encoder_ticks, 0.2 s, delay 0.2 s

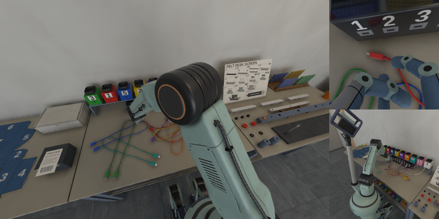R joints -29 30 102 -85 16 -128, 562 264 49, 59 9 -80, -45 -79 -42, 31, tips 0 28 102, 19 10 146, -18 10 147. Torso joints 146. Base. Camera 59 191 644, 64 -16 -75, -24 -97 0
1720,2395,3210,1080,2235,597,31,0,28,102,19,10,146,-18,10,147,146,0,0,2048

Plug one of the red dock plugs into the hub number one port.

1836,2380,3226,979,1944,411,31,0,28,101,19,10,146,-18,10,147,146,0,0,2048
